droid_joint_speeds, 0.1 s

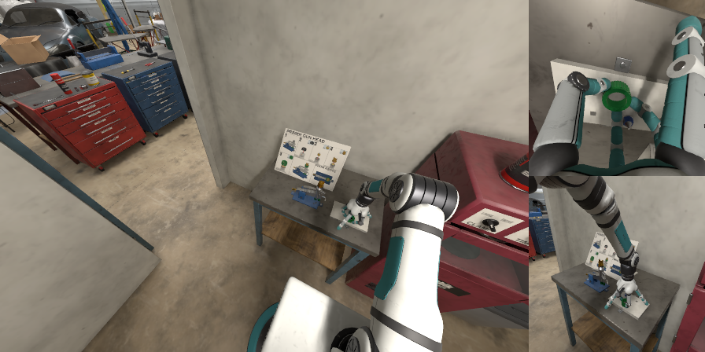R joints -2 61 82 0 37 -46, 667 24 35, 0 0 -100, 67 74 0, 38, tips 0 -29 146, 105 -34 136, 16 22 147, -15 21 146, -103 -33 138. Torso joints 828. Base. Camera 14 224 922, 59 31 -74, 46 -89 0

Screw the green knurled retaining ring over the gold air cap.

[-0.01, -0.15, 0.07, -0.02, 0.10, -0.07, 0.85, 0.000, -0.025, 0.009, -0.026, 0.009, 0.010, 0.010, 0.011, 0.001, -0.010, 0.000, 0.010, 0.000, 0.000, 0.000, 0.000, 0.000, 0.000, 0.00]
